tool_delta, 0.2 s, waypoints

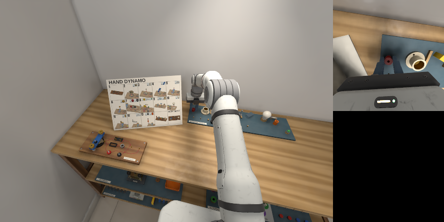R 180 700 722, 0 100 0, 100 0 0, 23. Base. Camera 730, 0 71 71, 100 0 0

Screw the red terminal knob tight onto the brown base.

R499500491500500498477
